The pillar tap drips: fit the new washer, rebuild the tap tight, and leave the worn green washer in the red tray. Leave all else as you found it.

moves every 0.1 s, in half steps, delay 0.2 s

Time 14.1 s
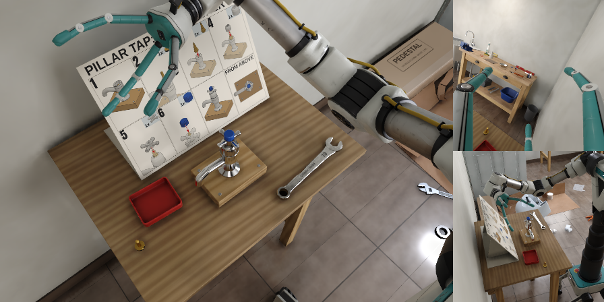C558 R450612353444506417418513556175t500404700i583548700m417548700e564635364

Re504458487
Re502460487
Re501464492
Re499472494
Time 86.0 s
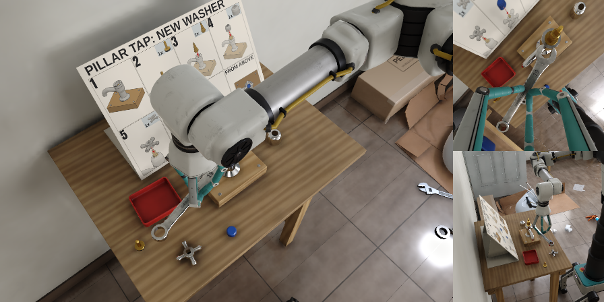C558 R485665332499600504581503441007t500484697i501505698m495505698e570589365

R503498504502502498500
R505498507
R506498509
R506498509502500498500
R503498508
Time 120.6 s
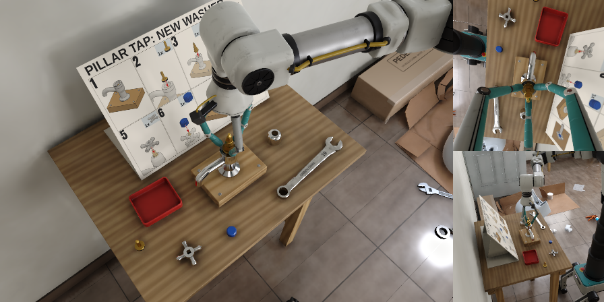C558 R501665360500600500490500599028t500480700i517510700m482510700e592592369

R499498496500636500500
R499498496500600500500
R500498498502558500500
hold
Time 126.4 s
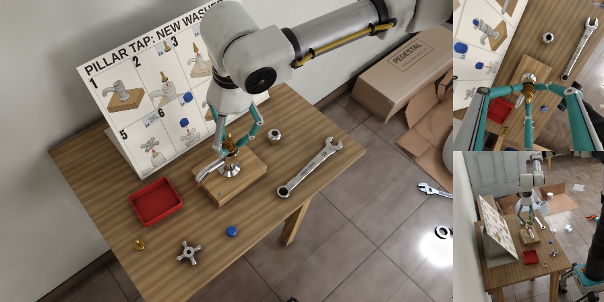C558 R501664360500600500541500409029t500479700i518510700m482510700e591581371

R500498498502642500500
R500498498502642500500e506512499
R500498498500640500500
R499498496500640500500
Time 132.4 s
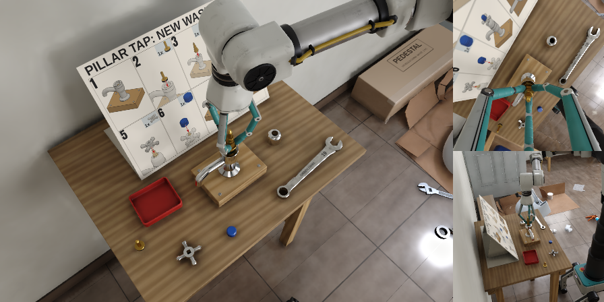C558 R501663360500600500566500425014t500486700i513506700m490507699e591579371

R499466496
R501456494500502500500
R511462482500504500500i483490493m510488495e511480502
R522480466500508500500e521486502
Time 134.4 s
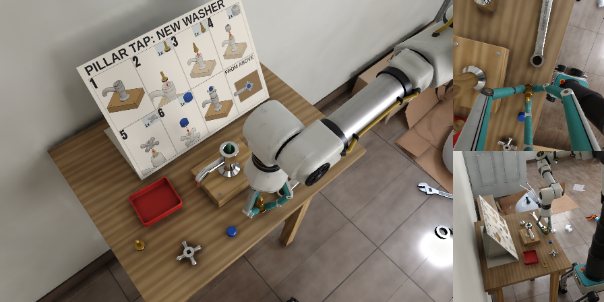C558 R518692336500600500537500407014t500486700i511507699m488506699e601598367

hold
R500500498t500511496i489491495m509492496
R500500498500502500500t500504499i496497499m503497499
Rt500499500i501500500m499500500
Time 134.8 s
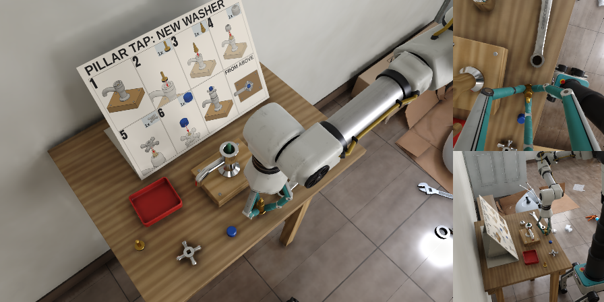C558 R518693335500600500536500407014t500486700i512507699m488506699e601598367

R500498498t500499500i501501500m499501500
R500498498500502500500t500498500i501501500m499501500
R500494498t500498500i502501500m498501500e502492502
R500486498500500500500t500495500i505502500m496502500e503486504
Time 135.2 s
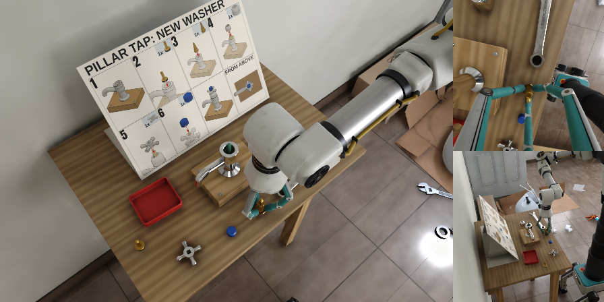C558 R518693336500600500536500407018t500484700i513508700m487507700e601598367

R499474496500498500500i504502500m496502500
R499454496
R500436498m499501500
R498430500502510502500
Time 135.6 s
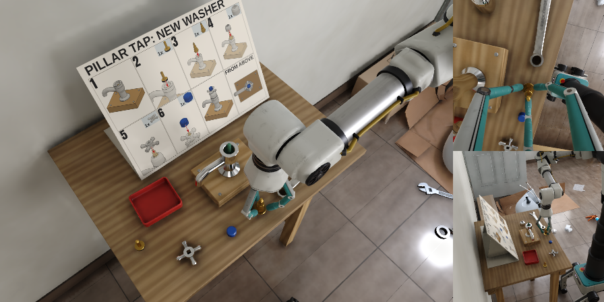C558 R518690335500600500536500407028t500479700i517510700m483509700e601596368

R500436498503526504500t500501500
R498446502505552505500
R495452505506574509500
R494458509506594513500
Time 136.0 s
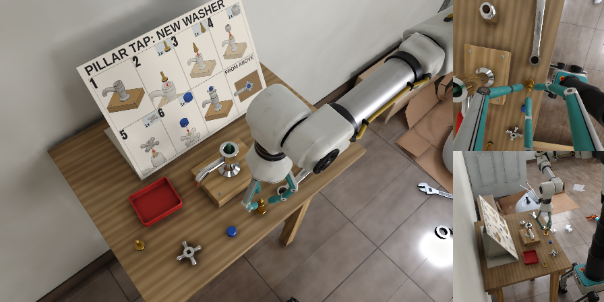C558 R518679336498600501525501403028t500480700i518510700m482510700e602592369

R492462512505604515500
R490464514503610518500e526510495
R490468512500612520500
R488470514500614522500
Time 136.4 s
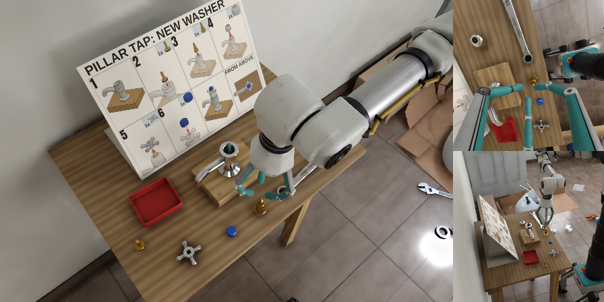C558 R516673338493600506471504404028t500480700i518510700m482510700e606593368

R490472514498614525500
R490472514494614525500
R490472514493612528500
R490474514491612530500
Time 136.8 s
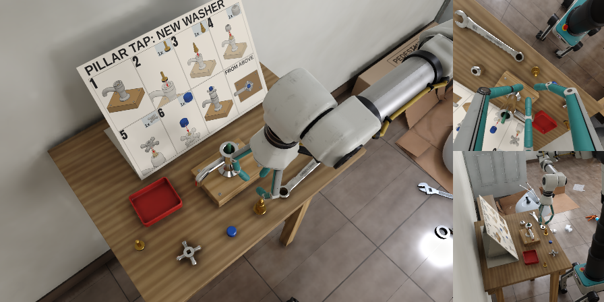C558 R514669341486598512421496439028t500480700i518510700m482510700e609597367

R490476514489612532500e524528486
R490476514488610533500e524524488
R491476516486610535500
R488476514484608535500
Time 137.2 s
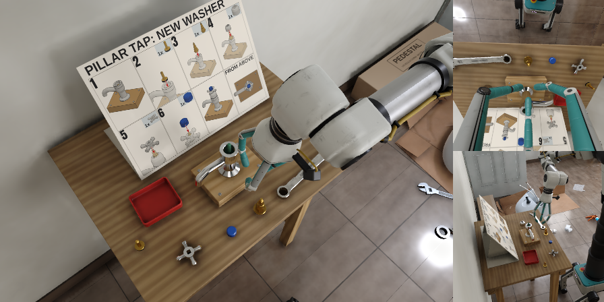C558 R512665345478596518402479496028t500480700i518510700m482510700e612602365

R489476516482608538500
R487478517481608540500
R487478519479606540500
R485478519477606543500
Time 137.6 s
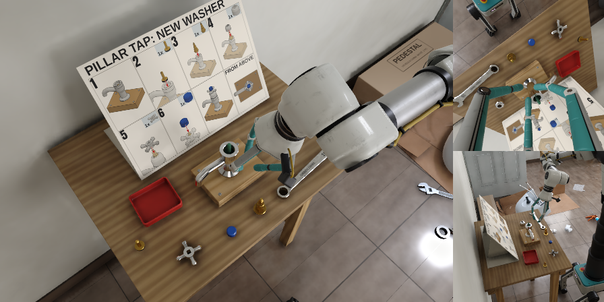C558 R510661348472593524424463553028t500480700i518510700m482510700e614608362

R485478521475602543500e518540476
R486480523475598543500e518538476
R484484525475590543500e516536475
R486492523478576536500e514536475
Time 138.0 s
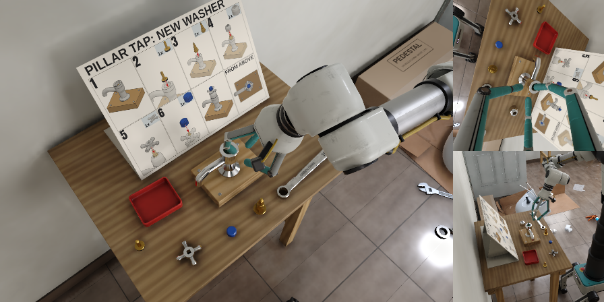C558 R507658352466589529474461588028t500480700i518510700m482510700e616614358

R487502519481562532500e514534475
R490506512486546523500
R495508505491532516500
R498506500495518509500
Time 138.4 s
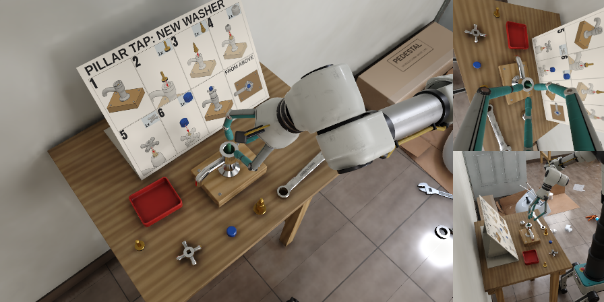C558 R505657356461586533516471594028t500480700i518510700m482510700e617620355

hold
hold
hold
hold
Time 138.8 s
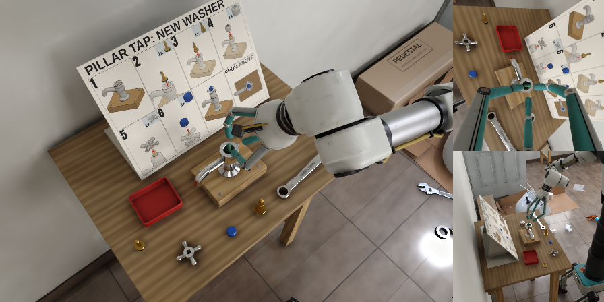C558 R505658356461585534524474593028t500480700i518510700m482510700e617622353

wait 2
R492500501t500501500i499499500m501500500
R487506506t500506498i494496498m506497498
R480516512t500503500i498499500m502499500
R476524516500500502500t500503499i497499499m503498499
R482530511t500506499i493496498m507496498
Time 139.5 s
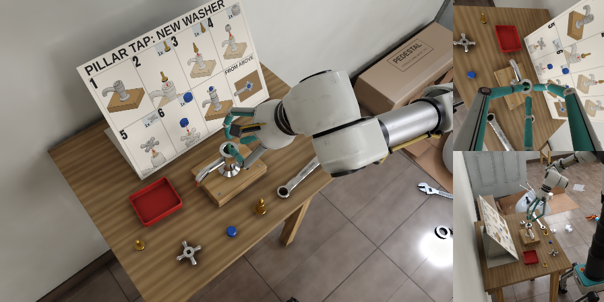C558 R503660358461585534524474593019t500484699i514508699m486508699e616623353

R491530506t500501500i499499500m501499500
R496526499t500504499i495497499m505497499
R500518498t500496501i504502502m496502502
R499510496t500497501
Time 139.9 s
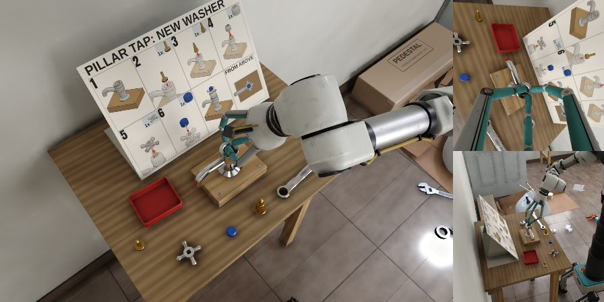C558 R501664360460585534525474593012t500487699i510506698m489506698e616624352

hold
hold
hold
hold
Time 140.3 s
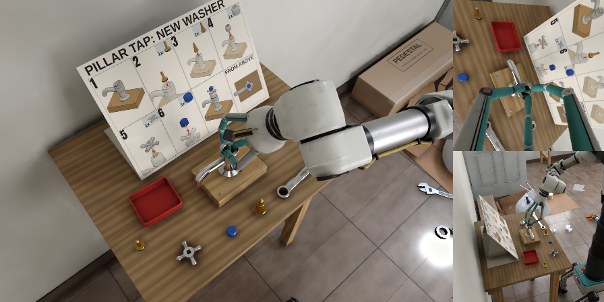C558 R501666359460585534525474593018t500485699i514508700m487508699e616625351

Rt500502500i497499500m502499500
Rt500504500i496498500m504498500
Rt500504500i495497500
Rt500504500i496497500m504498500
Rt500504500i496497500m504498500
Rt500505500i495497500m504497500
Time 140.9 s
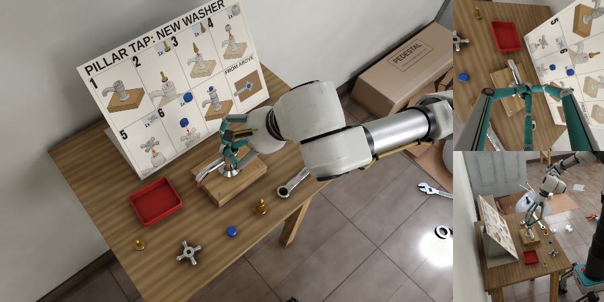C558 R501666359460585534525474593009t500489699i509505700m490506699e617625351

Rt500502499i496498498m503498498
Rt500506497i491495495m508495496
Rt500508496i489494494m511494495
R500492498i490495496m510494496
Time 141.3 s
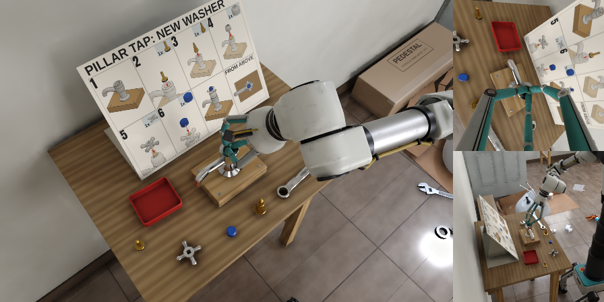C558 R501666359460585534525474593006t500491700i507504700m492505700e617625351

R500484498t500507498i491495497
R498472498m510493496
R497462496i491494496e494482513
R488454492e483482517
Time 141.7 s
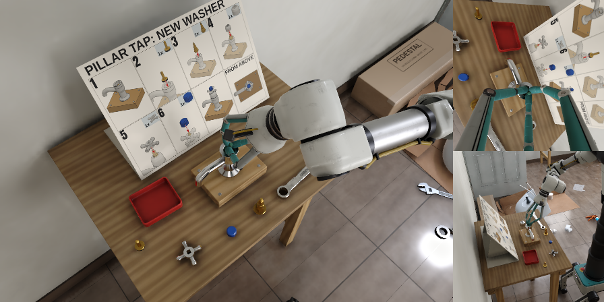C558 R501665359460585534525474593004t500492699i506504699m492505699e616625352

R475452486500496500500
R455460475500494500500
R435472467500490500500
R415490456500488500500
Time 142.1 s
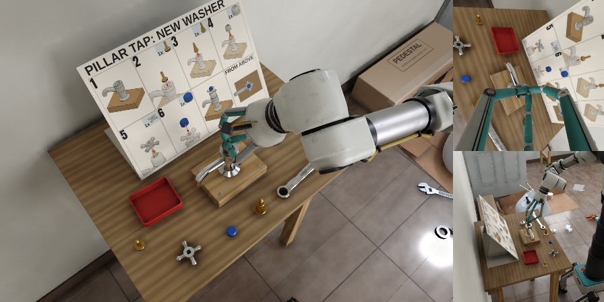C558 R499658359460585534524474594004t500491699i506503699m492504699e611623354

R404506450502484502500e416514495
R395520445503482504500e415516489
R391534444503480504500e420518484
R393550444503478504500i492495497e427524476
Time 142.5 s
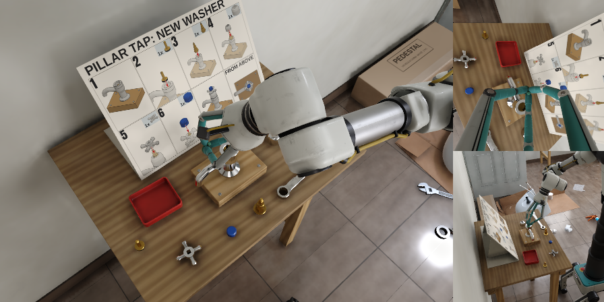C558 R486657352457585531517474595004t500491699i506503699m492504699e597625354

R397562447503478504500e436526473
R412574453503480504500e452528472
R428578462503484504500e468528471
R450576472501486504500e486526476
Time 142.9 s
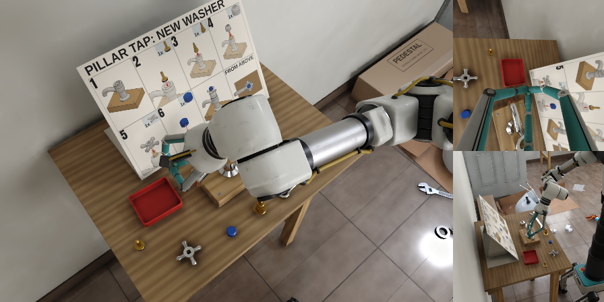C558 R468665344453584527507473596004t500491699i506503699m492504699e585629350

R468568481501490504500e498522480
R484554489
R493536493500496502500
R497520496
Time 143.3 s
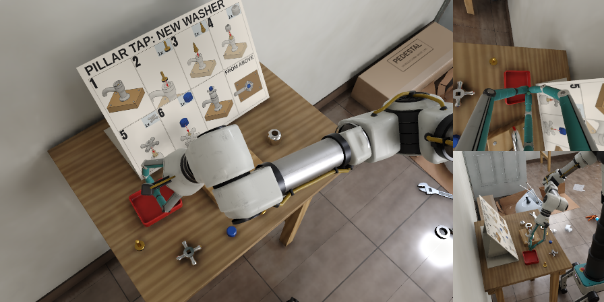C558 R460677340450583524500472596004t500491699i506503699m492504699e583633346

R499510496
hold
hold
hold
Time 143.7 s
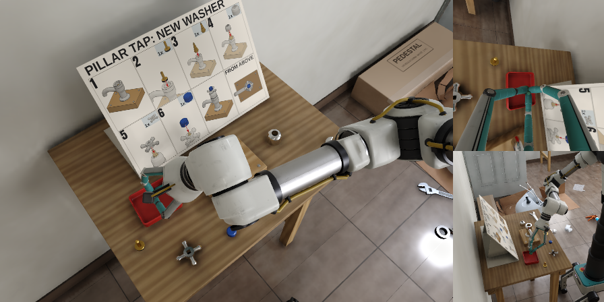C558 R459681339449583523499472596004t500491699i506503699m492504699e583634345

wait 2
R500506498i492496497m509493496
R498514498
R498526498
R497534496
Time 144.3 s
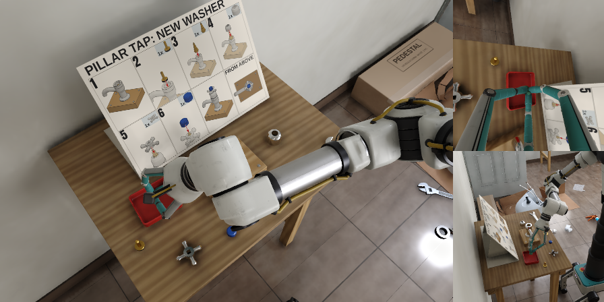C558 R460682339449583523499472596004t500491699i506504699m492504699e584634345

R499536496
R501532496
R500524498
R500516498
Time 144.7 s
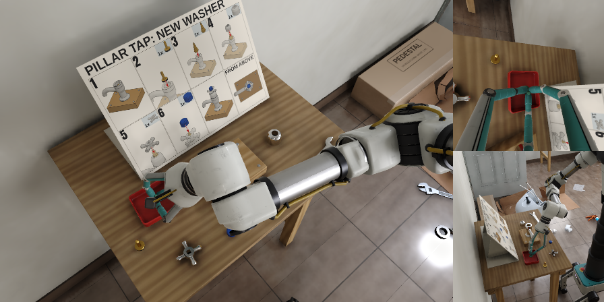C558 R459688339449583523499472596004t500491699i506504699m492504699e584636343

R500508498
hold
hold
hold
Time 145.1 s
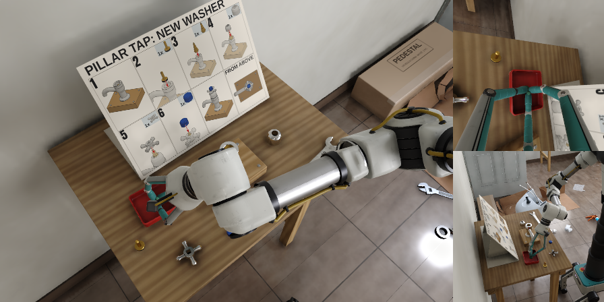C558 R459690339449583523499472596004t500491699i506504699m492504699e585637343

R500500498502500500500t500504499i496498499m505496498
Rt500499500i499500500m500500501
R500498498502498500500i501500500m499500500
Rt500498500i501501500m499501500
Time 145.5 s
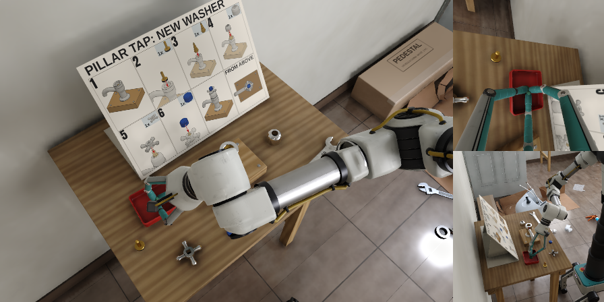C558 R459690339449583524499472596005t500491699i507504700m492505700e584637342

R500496498t500498500i502501499m498501499
R499494496t500497500i502501500m497501500e501492508
R499486496t500496500i505503500m496502500
R499476496i505503500
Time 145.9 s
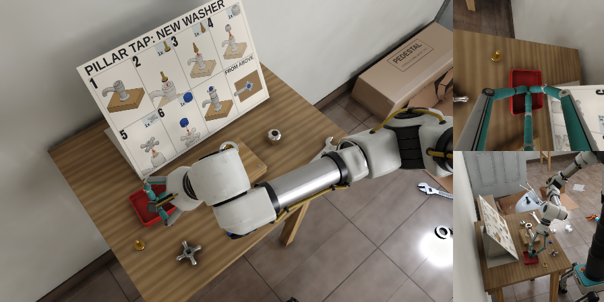C558 R459690339449583524498472596010t500488699i509505699m489506699e585637343

R497462494501494496500t500498500m498502500
R494450489506486487500t500499500
R488448476512466474500
R479452459515446461500e417428537
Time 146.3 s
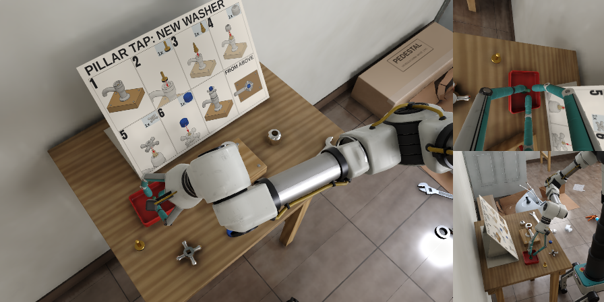C558 R459685339450583523495471596019t500484699i514508699m486508699e583634345

R474460448518428450500e397412537
R471468442517416446500e383404527
R471476438515406445500e380404513
R469482439509404446500
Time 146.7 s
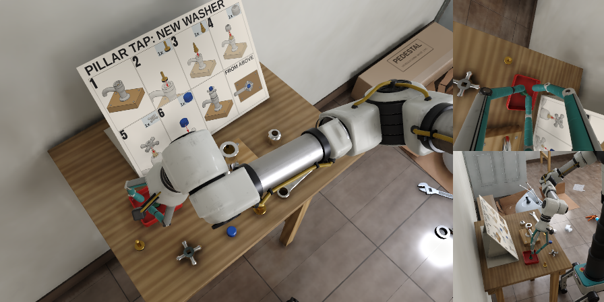C558 R456679332464592516457468584019t500484699i514508699m486508699e568622350

R471488438503406449500
R471494440498412454500
R474500446495422462500
R479506453493436471500
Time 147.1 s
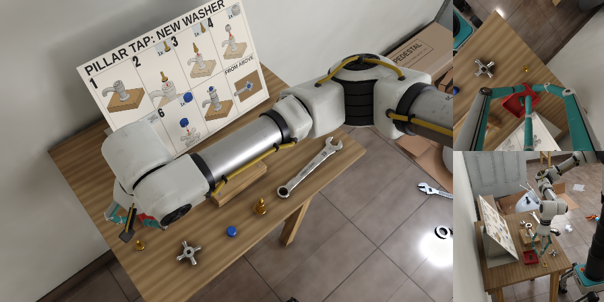C558 R453678322485599507414484549019t500484699i514508699m486508699e550609348

R486512466492452479500
R492516479496468487500
R494512489497482492500
hold
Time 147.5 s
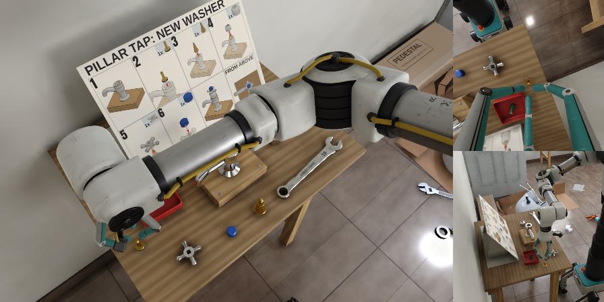C558 R451680315498600500402498521019t500484699i514508699m486508699e540605343

hold
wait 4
R501506496
R501516496
R501530496
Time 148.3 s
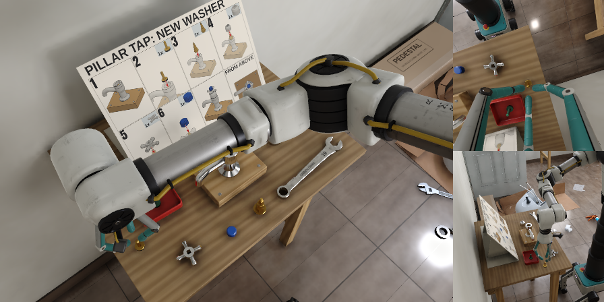C558 R451681315500600499402500518019t500484699i514508699m486508699e539605342

R499538496
R499540496
R499538496
R500530498
